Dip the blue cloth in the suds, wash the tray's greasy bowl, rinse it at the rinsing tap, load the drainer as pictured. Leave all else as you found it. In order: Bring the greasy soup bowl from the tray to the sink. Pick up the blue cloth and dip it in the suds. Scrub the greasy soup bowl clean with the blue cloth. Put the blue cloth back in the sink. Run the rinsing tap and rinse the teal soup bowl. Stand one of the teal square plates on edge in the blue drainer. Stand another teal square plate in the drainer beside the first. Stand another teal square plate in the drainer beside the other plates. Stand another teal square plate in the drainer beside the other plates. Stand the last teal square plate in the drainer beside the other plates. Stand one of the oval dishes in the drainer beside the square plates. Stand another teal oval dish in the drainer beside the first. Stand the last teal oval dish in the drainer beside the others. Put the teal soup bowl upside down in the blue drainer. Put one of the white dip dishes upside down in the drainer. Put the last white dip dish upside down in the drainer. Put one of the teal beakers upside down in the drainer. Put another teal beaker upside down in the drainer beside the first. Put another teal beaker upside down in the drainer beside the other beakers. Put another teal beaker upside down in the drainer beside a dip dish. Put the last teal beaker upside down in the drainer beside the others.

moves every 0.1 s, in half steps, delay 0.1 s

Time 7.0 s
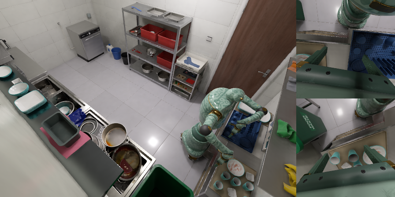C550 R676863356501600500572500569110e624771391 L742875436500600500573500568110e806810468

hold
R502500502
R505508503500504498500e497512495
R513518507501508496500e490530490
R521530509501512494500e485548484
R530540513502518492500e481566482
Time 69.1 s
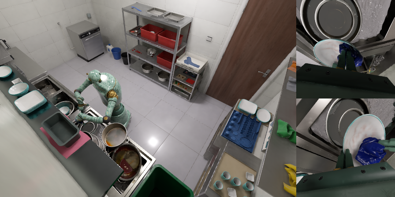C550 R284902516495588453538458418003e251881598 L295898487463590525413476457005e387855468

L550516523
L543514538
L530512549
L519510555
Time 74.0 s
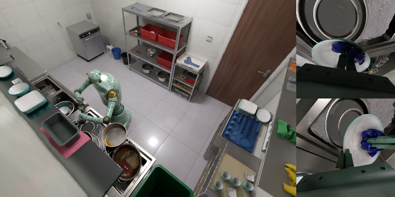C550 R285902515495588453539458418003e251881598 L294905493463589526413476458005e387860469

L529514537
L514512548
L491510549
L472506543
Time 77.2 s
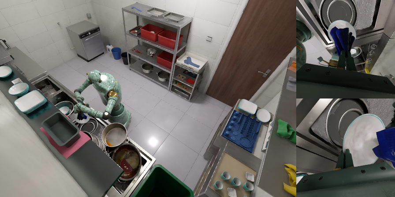C550 R284902516495588453538458418003e251881598 L301856491464590524413476457005e387833467

hold
hold
hold
L495514505
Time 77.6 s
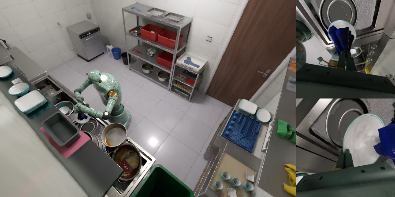C550 R284902516495588453538458418003e251881598 L301857491464590524413476457005e387833467

L488534510
L480560518
L475580523
L472594525
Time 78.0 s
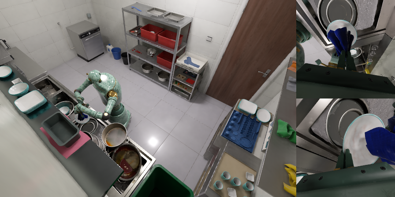C550 R284902516495588453538458418003e251881598 L297866493464590524413477457005e384840467

L473598521
L480598516
L487594514
L492590509
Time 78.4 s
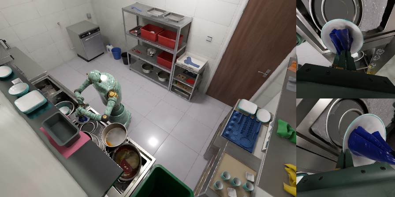C550 R284902516495588453538458418003e251881598 L292887497464590525413477457005e381852468

L494586507
L500572508
L506558510
L516538503
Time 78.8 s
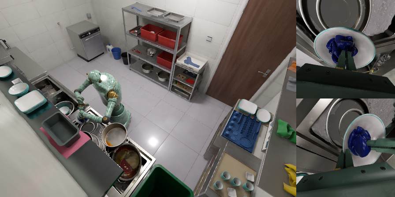C550 R284902516495588454538459417003e251881598 L291904499463590525413476457005e382861470

L521524496
L512508480
L497498469
L477490475
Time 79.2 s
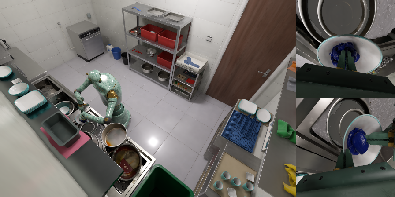C550 R284902516494588453539459417003e251881598 L294908497463589525413476457005e385862469

L463488492
L462490516
L472496537
L492504547
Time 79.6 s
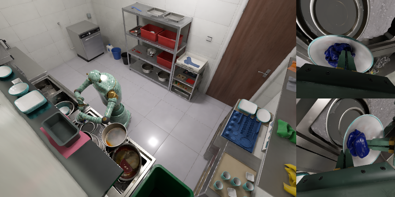C550 R284902516493588453538459417003e251881598 L287906497464590525413477457005e377861471

L512510548e502502500
L533512538
L546510524
L551508503
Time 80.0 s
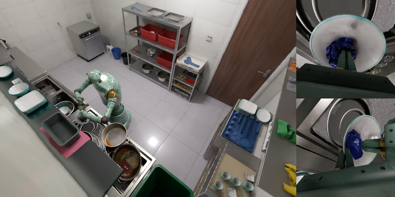C550 R285902516495589454539459417004e251881598 L290908505463590523413475457005e381862470

L549504482
L537500463
L521496451
L499492447
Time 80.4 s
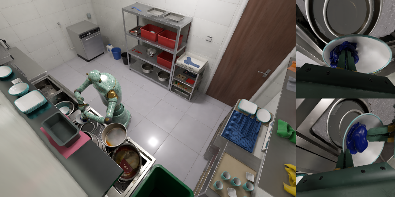C550 R285902516495588453539458418003e251881598 L298908498463589525413476457005e390861469

L480488451
L463486463
L454484478
L449482499
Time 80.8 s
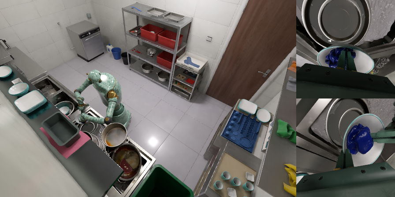C550 R284902516494588453538458417003e251881598 L293906491464590525413477457005e383859469

L451486518
L459494536
L471500549
L490506555
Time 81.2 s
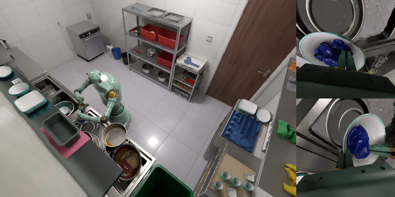C550 R284902516494588453538458417003e251881598 L283904497464590524413476457005e374859471

L507512555
L524516548
L538516541502500500500
L551514529
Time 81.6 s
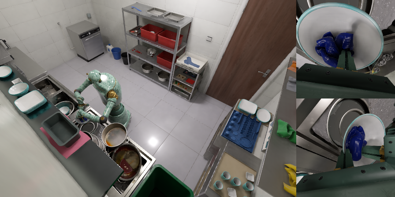C550 R285902517495589454538459417003e251881598 L286906505463590523413475457005e376861471

L555510522
L538506514
hold
hold
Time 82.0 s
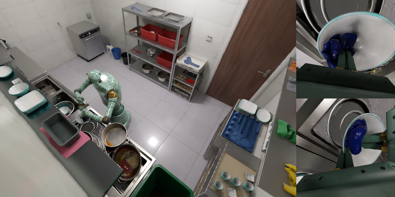C550 R285902517496589454540459418003e251881598 L294907508462589523414475456005e382861470

hold
hold
L526504493
L543502481
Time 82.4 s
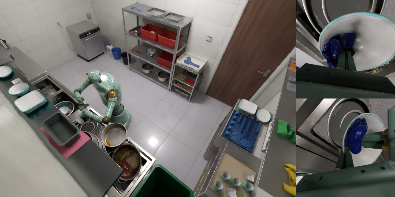C550 R285902517496589454540459418003e251881598 L295907508462590524414475456005e384861469

L545500463
L533498452
L514496444
L499492440
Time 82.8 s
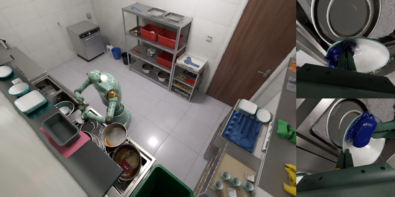C550 R285902516495588453539458418003e251881598 L301906499463589525413476457005e392860468

L483488445
L468486456
L454484474
L447480491
